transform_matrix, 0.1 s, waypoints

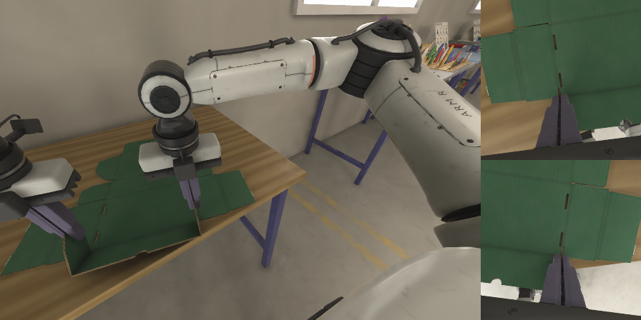R 428 -69 72, 7 0 -100, -15 -99 -1, 2. L 465 163 71, 6 -1 -100, -15 -99 0, 2. Base. Camera 145 -40 410, 69 -36 -63, -47 -88 0
right matrix: 0.986 -0.152 0.067 0.428 -0.152 -0.988 -0.004 -0.069 0.067 -0.006 -0.998 0.072; gripper: 0.002
left matrix: 0.987 -0.148 0.060 0.465 -0.148 -0.989 -0.006 0.163 0.060 -0.003 -0.998 0.071; gripper: 0.002
base: 0.000 0.000 0.000

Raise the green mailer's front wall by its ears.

right matrix: 0.940 -0.038 -0.338 0.446 -0.038 -0.999 0.008 -0.101 -0.338 0.005 -0.941 0.062; gripper: 0.000
left matrix: 0.942 -0.036 -0.333 0.458 -0.034 -0.999 0.012 0.127 -0.333 0.000 -0.943 0.056; gripper: 0.000
